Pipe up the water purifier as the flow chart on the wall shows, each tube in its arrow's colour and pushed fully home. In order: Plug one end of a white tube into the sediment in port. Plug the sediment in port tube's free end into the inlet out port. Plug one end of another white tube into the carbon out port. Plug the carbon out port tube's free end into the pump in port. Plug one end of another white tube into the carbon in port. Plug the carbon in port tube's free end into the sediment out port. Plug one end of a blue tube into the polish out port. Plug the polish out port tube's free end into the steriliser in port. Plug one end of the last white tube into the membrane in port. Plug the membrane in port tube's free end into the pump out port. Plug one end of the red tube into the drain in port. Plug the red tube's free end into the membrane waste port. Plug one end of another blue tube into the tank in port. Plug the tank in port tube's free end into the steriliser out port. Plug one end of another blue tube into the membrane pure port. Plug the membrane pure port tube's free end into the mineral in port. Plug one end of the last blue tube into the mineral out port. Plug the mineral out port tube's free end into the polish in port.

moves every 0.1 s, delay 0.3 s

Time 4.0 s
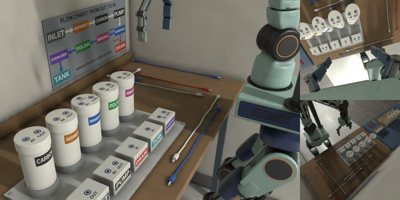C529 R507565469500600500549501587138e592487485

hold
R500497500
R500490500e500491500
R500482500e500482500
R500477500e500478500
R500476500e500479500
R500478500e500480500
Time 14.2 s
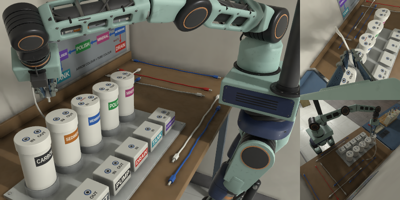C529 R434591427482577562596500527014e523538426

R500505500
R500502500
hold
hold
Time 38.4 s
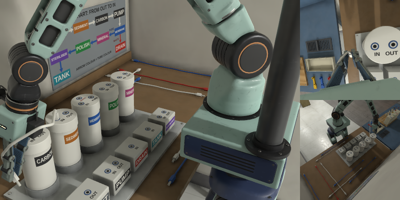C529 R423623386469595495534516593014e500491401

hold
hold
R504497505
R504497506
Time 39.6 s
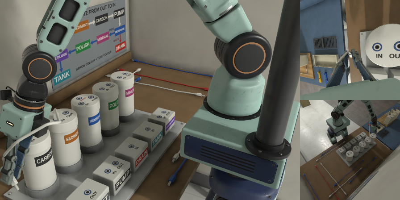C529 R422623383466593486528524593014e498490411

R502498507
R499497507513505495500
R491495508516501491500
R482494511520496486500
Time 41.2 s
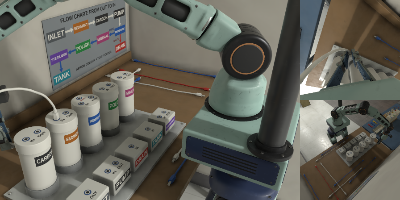C529 R402627421508599510472492596014e475520422

R514505543501493495500
R514502536501494496500
R513500530502495497500
R510499520502497498500
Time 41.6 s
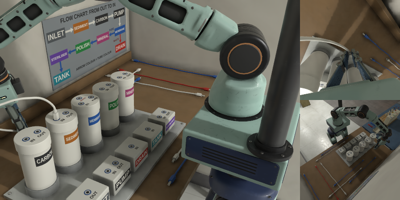C529 R406631442514598515458492590014e475524431

R505499510501498499500
hold
hold
hold
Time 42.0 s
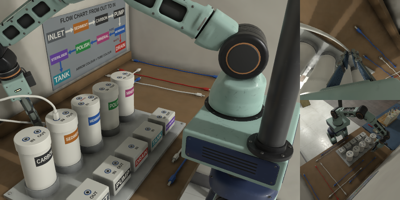C529 R411631453517597518452492588014e476523436

hold
R500490500499502500500
R500479500499505501500
R501473499497512504500
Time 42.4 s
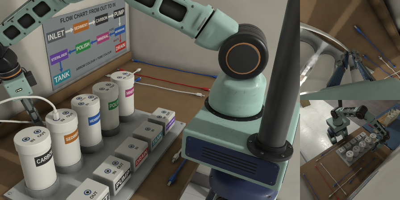C529 R411631453517597518452492587014e476523437

R503472498496519507500
R506470499496525509500
R511468500497529510500
R516468502498531510500
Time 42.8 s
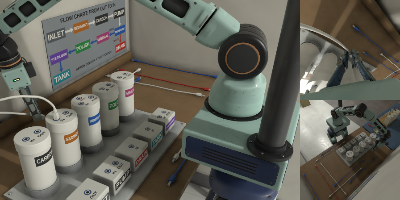C529 R412624453516598514460493591014e479518438

R521469504498533510500
R525471504500533511500
R527474504502532511500
R529477503503530511500
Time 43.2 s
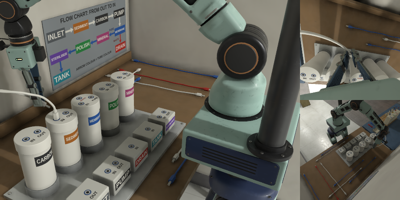C529 R417609453503600505508495600014e490502439

R530480503505529510500
R530483500506527509500
R529487497507525509500
R527490496507523508500
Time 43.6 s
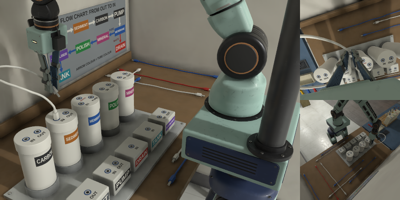C529 R430599455488599510553498585014e508485433

R525493493507521506500
R524496490507520504500
R525499487506519503500
R525503482505518503500
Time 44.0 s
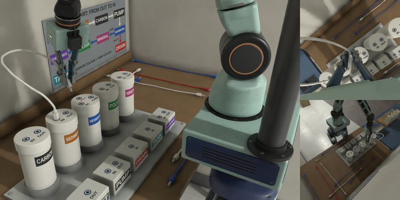C529 R441594454482596523578500563014e522476422

R525506476505516502500
R523510470507512502500
R521514464508508502500
R519518459509504502500
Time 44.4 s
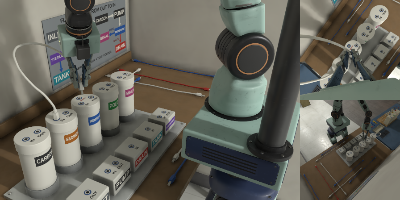C529 R453594447485591538593501536014e529473415

R515520456509502502500
R512524451510501503500
R509527447511500503500e472520460
R506529444512500503500
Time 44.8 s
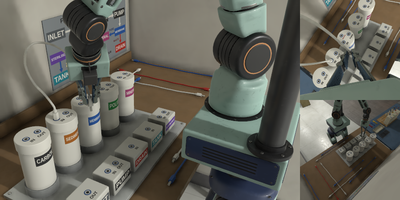C529 R461600431486585550596500527014e528474407

R504530443512500503500
R501528446511500503500
R499526452509500503500
R498523458507500503500
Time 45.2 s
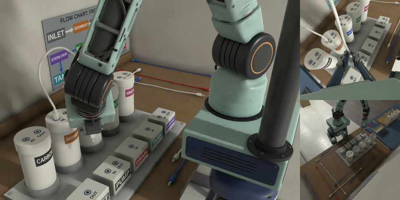C529 R465612408483574565596499527014e516483389

R497520467505499502500
R498519482503499501500
R499518494
R500512500
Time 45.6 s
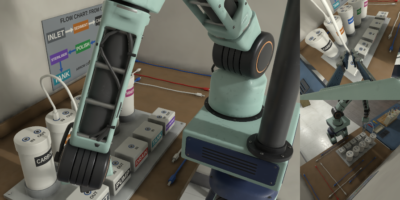C529 R464622387480564575596499526014e508500367

R500505500
hold
hold
hold
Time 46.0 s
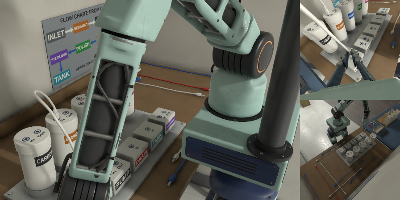C529 R464629384479562576596499527014e506508361

hold
hold
hold
hold
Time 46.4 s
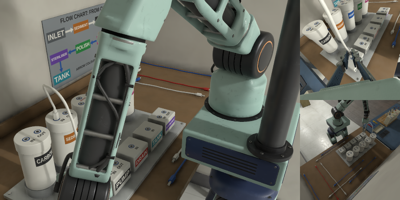C529 R464629384479562575596499527014e506508361

hold
hold
hold
hold
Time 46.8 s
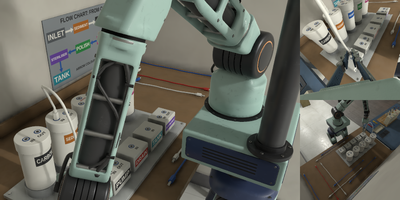C529 R464629384479562575596499527014e506508361

R500502501
R500504501
R501504502
R501504501500500501500
R500504501
R500504501
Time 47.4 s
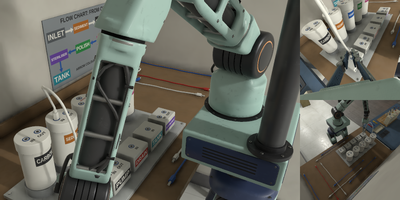C529 R464630385479562576596499527014e506509361

R500505501
R500505501
R500505500
R500505500
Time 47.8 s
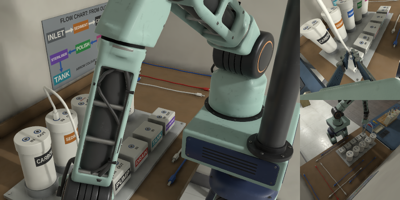C529 R464631385479562576596500527014e506510360

R500505500
R500506500499500500500
R500507500499500500500
R500508500
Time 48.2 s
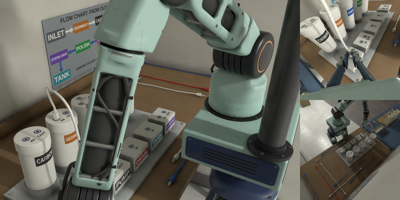C529 R464633385479562576596500527014e505511359

R501510500
R501510500498500499500
R501511500
R501513500
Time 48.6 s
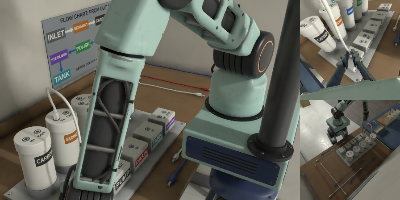C529 R464635385478562576596501527014e505513358

R502514500497500498500
R502516500
R502518500496500497500
R499501500500500500500
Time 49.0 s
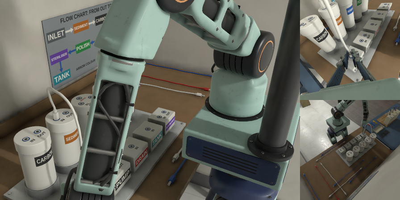C529 R464635385478561576596501527014e505513358

hold
hold
hold
hold
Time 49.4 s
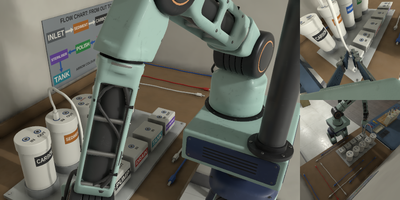C529 R464636385478562576596501527014e505514358

hold
R500496500
R501495500
hold
hold
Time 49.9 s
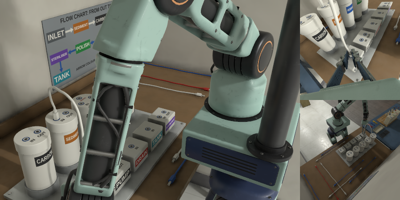C529 R464636385478562576596501527014e505514358

R501499500500500500500
hold
hold
hold
R500500500500500500500
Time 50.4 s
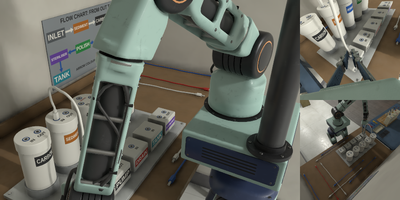C529 R464636385478563575596501527014e505513358

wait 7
R500500500500500500512
hold
hold
hold
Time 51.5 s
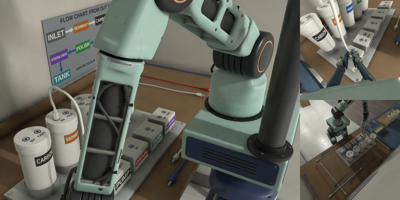C529 R464636385478563575596501527014e505513358

R500499499
R502490494501500500500
R504480487
R505474481495500499500
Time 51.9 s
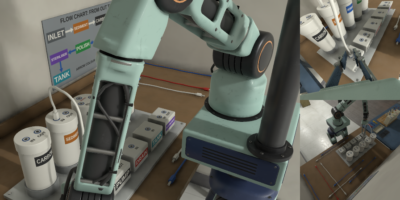C529 R464636385478563575596501527026e505513358

R504472478487500496500
R503468478479500494500
R503465478473500492500
R504464482471500491500
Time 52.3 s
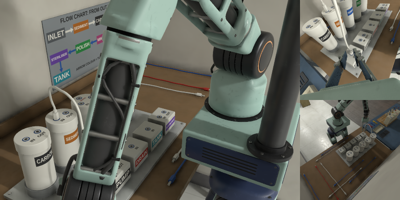C529 R466628379479567572596501527026e508507360

R504465486470501491500
R505470492471501491500
R506473498473500492500
R507476503475500492500
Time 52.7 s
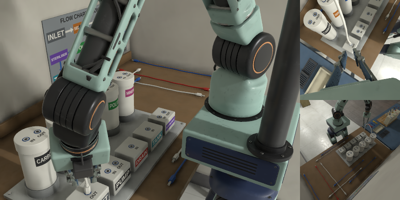C529 R468613371488591540596501527026e515487382

R507480506478500493500
R507483508479500493500
R508484511480501493500
R510485514480501494500
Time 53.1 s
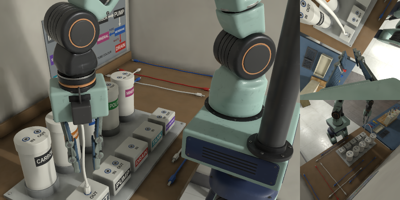C529 R470601371498600503596501527026e526476404

R512486517480500494500
R514487522478501494500
R517487527477503493500
R521489534476505493500
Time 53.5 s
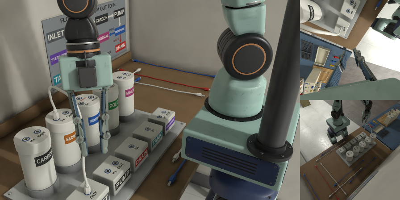C529 R474594376507596473597501526026e534472414

R524491539476507494500
R528495545477509496500
R531499550478510497500
R534504553481511497500
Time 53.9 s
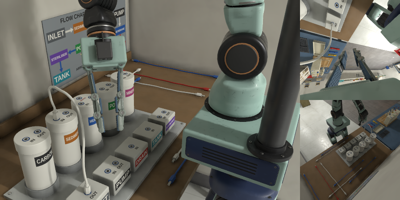C529 R482589389512580441598501520026e536472421

R535509554484512498500
R537515553488513499500
R538521552492513499500
R537528549496513499500
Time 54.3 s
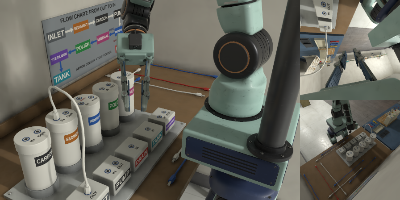C529 R495589411501557418600502503026e531475435

R536535545500514499500
R534542538506514497500
R531547530511513495500
R526553522514511494500
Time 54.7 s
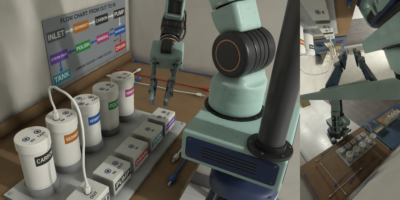C529 R511599433481547414598502480026e529484457

R521557516514510494500
R515555509511508494500
R510551504508506495500e498530528
R505545502505504497500e497531526
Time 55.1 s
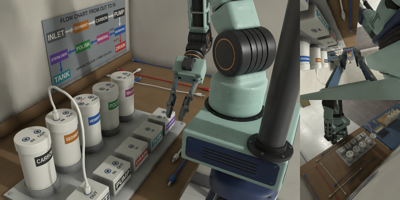C529 R523620445468560427592501460026e533493472

R503538501
R501529500502500499500
R500521500
R500513500
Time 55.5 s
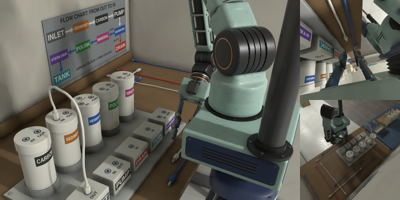C529 R526641447465567435588500452026e534506485

R500505500
R500501500
hold
R500500500
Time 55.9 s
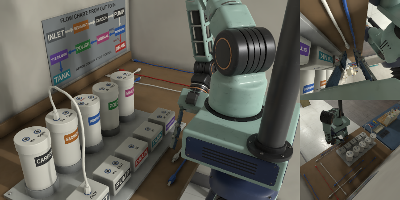C529 R526649447465568436588500453026e534515491

hold
R500501500500500500496
R499504500
R498507501501500499500
R498509502
R497509502501499499500
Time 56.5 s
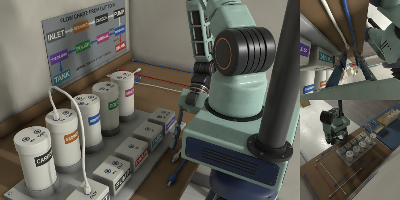C529 R526649447465569436588500453024e534516491

R498509501
R499508500
R500507500
R500507500
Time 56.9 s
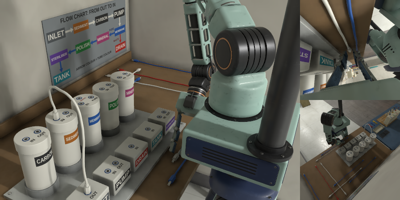C529 R526653447467570437588500453022e533518493

R500505500
R500503500501500500478
hold
hold
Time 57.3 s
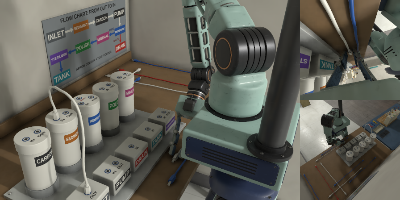C529 R525656447467570436589500454022e533521494

R500503500
hold
hold
hold
hold
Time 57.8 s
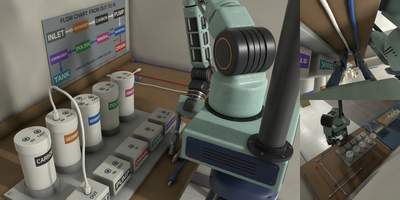C529 R525656447466570437589500453022e533521494

hold
hold
hold
hold
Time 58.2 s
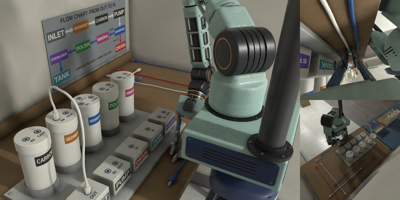C529 R525656447467570437589500454014e533521494

R500492500501500499500
R500480502502500499500
R499468507504500498500
R498462514505499497500
